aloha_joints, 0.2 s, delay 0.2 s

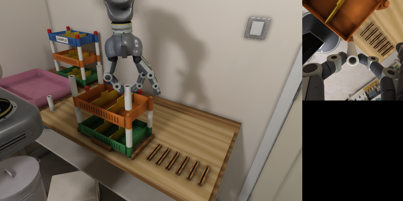R joints 38 0 7 128 -17 57 5, 391 -204 1139, 3 -4 -100, 64 -76 5, 19, tips 0 -23 175, 30 97 176, 0 19 177, -30 95 176. Torso joints 856. Camera -60 -571 1422, 74 45 -50, 53 -85 3
[0.662, 0.008, 0.123, 2.233, -0.291, 0.992, 0.085, 0.13, 0.000, -0.023, 0.175, 0.030, 0.097, 0.176, 0.000, 0.019, 0.177, -0.030, 0.095, 0.176, 0.856]

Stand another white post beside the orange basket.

[0.664, 0.039, 0.117, 2.260, -0.259, 0.925, 0.091, 0.03, 0.000, -0.014, 0.173, 0.030, 0.097, 0.176, 0.000, 0.006, 0.172, -0.030, 0.095, 0.176, 0.856]
